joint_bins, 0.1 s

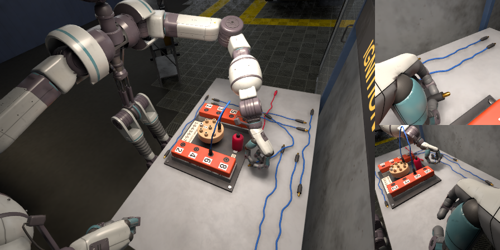R joints 18 82 -10 87 123 -87 -29, 465 -570 246, -49 34 -80, 74 64 -18, 6, tips 24 39 133, 26 77 135, 8 54 93. L joints 89 25 -108 84 65 -30 70, 737 -98 55, -19 -40 -90, -96 25 9, 0, tips 17 -46 132, 27 -73 136, 9 -56 78. Torso joints 562. Base. Camera 800 -596 807, -43 57 -70, 87 48 -14

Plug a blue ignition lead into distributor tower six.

128 128 128 128 128 128 128 12 128 128 128 128 128 128 128 128 128 125 125 128 122 134 132 120 0 128 128 128 128 128 128 128 128 128 128 128 128 128
